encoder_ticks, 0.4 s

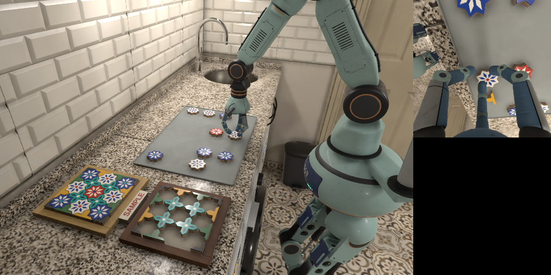R joints 25 23 124 4 30 28, 357 -168 58, -1 1 -100, 54 -84 -1, 30, tips 0 -23 146, 20 12 146, -20 12 146. Torso joints 316. Base. Camera 485 795 596, -1 -86 -51, -100 0 3
2333,2305,3456,2098,2394,2372,30,0,-23,146,20,12,146,-20,12,146,316,0,0,2048

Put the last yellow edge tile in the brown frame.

2468,2352,3395,2101,2410,2339,30,0,-23,146,19,11,146,-19,11,146,316,0,0,2048
